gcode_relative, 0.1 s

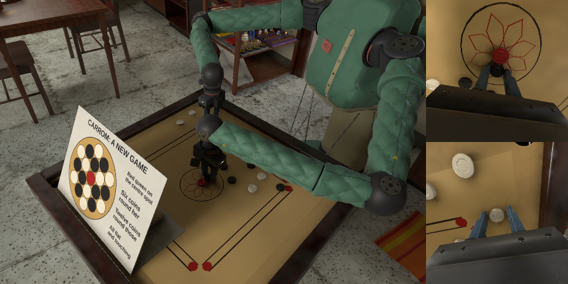R 660 -70 12, 0 0 -100, -92 -39 0, 42. L 797 237 14, 1 0 -100, 39 -92 0, 30. Base. Camera 1083 918 819, -30 -69 -66, -92 38 2

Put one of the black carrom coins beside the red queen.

T2 G91 G1 X0.0 Y0.0 Z0.0 A0.0 B0.0 C0.0 S22.6
